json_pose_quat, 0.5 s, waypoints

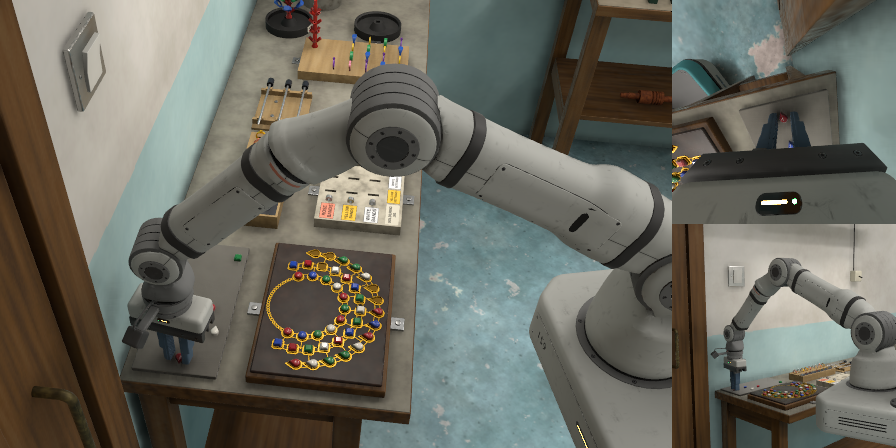R 690 -153 23, 1 0 -100, 91 -41 1, 18. Base. Camera 597 565 995, -14 -70 -70, -99 16 3
{"arm": {"position": [0.690, -0.153, 0.023], "rotation": [0.003, 0.840, 0.543, 0.003], "gripper": 0.018}, "base": [0.000, 0.000, 0.000]}

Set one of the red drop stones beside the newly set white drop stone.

{"arm": {"position": [0.689, -0.153, 0.034], "rotation": [0.003, 0.841, 0.541, 0.003], "gripper": 0.000}}
